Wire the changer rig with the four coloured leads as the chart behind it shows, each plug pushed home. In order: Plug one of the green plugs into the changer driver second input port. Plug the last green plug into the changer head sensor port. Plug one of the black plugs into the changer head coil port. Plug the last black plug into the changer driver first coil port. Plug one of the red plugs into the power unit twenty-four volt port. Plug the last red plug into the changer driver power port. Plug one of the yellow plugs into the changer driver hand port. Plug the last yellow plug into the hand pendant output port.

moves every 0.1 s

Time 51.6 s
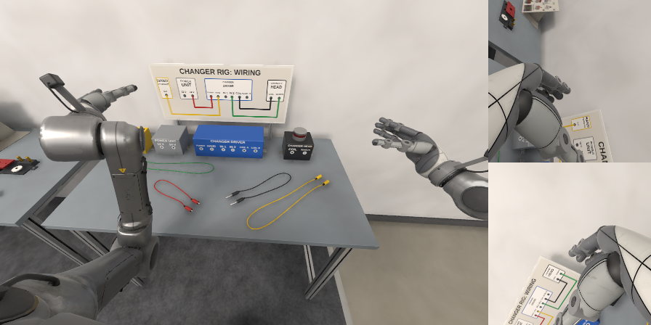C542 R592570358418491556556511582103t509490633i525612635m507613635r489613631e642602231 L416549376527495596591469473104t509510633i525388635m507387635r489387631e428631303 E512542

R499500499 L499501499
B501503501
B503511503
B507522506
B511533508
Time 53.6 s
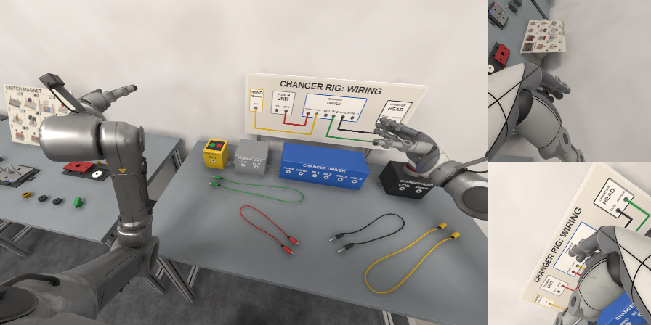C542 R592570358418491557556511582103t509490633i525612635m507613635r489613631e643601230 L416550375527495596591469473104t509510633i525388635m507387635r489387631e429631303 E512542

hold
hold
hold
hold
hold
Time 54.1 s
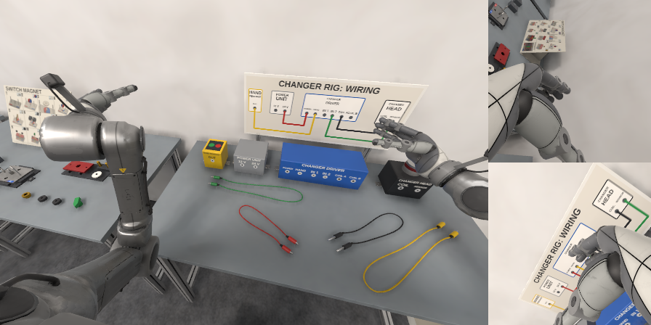C542 R592570358418491557556511582103t509490633i525612635m507613635r489613631e642602231 L416550376527495596591469473104t509510633i525388635m507387635r489387631e428631303 E512542

hold
hold
E490506
E467519
E441534
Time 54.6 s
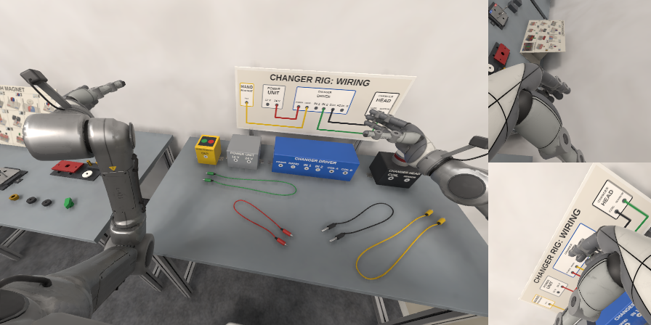C544 R586570362416491553552511585103t509490633i525612635m507613635r489613631e642601237 L410549372523495597592469477104t509510633i525388635m507387635r489387631e425630301 E509543

E428542
E438536
hold
hold
hold
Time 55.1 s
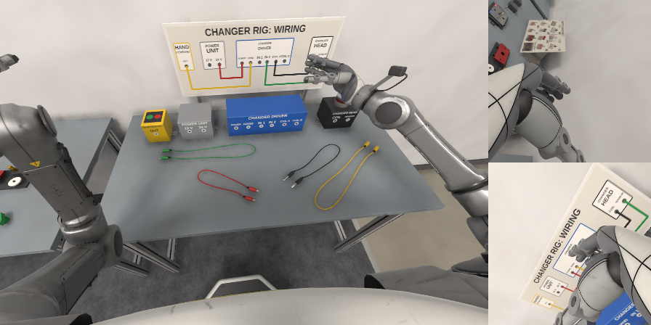C553 R546566383404491528527511596103t509490633i525612635m507613635r489613631e634598278 L374546344495495600595469503104t509510633i525388635m507387635r489387631e408627279 E493553

hold
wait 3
Rm500499500
Ri497500500m499484499r500491501
Ri494500500m498457486r499460495
Ri493500499m499442461r500434467
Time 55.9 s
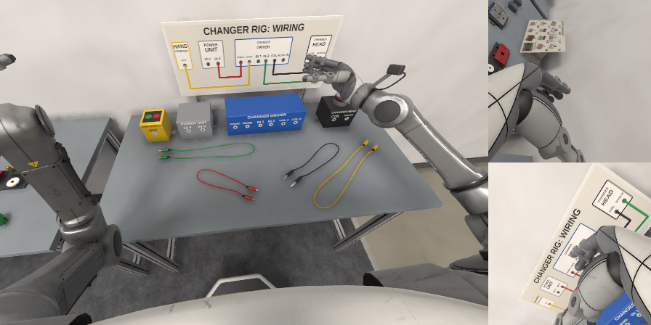C553 R546566384404491527526511596089t509490633i520612635m505580627r488584630e634598279 L373546344495495600595469503104t509510633i525388635m507387635r489387631e408627279 E493553

Ri495500499m501455450r500445446
Rm502480462r502474452
Rm501495483r501496473
Rm501499495
Rr500500496
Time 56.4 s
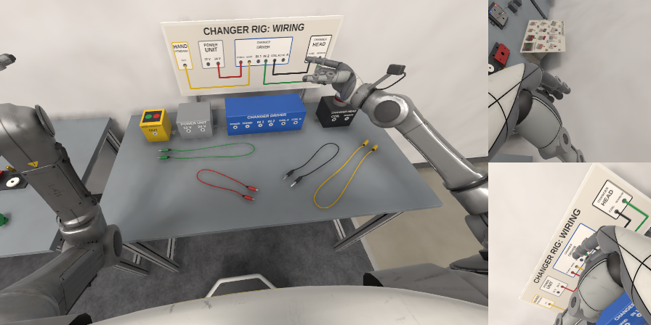C553 R546566384404491527526511596073t509490633i517612634m507547581r489543573e634598279 L373546344495495600595469503104t509510633i525388635m507387635r489387631e408627279 E493553

Rm500500499
R496501499500500499500t500504501i499492502
R486503498499499497500t501508501i499489502
R476506497499497494500t502510500i500487501
R465511496499496491500t502510500i500488499
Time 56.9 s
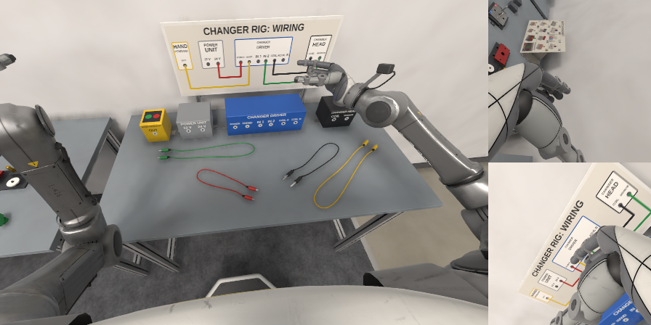C553 R539569383403497525524510596057t510500634i516599636m507547580r489543572e633597282 L373546344495495600595469504104t509510633i525388635m507387635r489387631e408627279 E493553

R458515496498496490500t502509500i500490496
R456518496498496489500t502510497i500490493
R456520495498495488500t502510493i500491490
R458521495498495488500t502510490i500491492
R459522495498495487500t503510491i501491495
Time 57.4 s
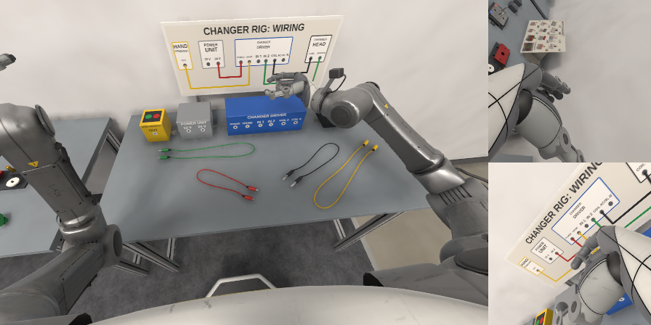C553 R518578381403515517519509598034t513514627i516583625m507547580r489543572e623601294 L373546344495495600595469504104t509510633i525388635m507387635r489387631e408627279 E493553

R459524495499495487500t502510495i501490499
R459525496499495488500t501508498i501490500
R459526496499495488500t501506499i501495500
R460526496499496488500t501504500i501496500
R460526496499496488500t500504500i500498500e469504523
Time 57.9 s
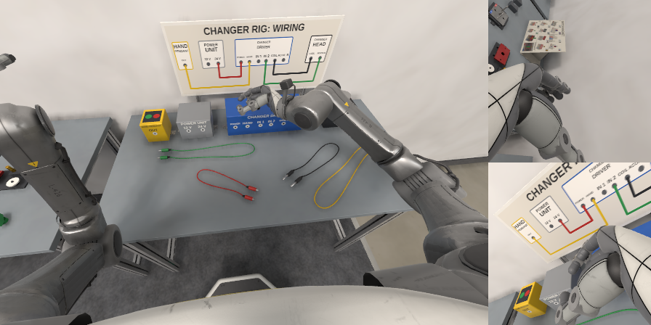C553 R496593379407536508512508599017t516526622i518572624m507547580r489543572e610602307 L373546344495495600595469504104t509510633i525388635m507387635r489387631e408627279 E493553

R461527496500495488500e468503522
R461528496500495488500t501505500
R461528496500495488500t500502499i500497499r500501499
R461528495500496488500t500501500i500499500
R461529496500496488500t500501500i500501500
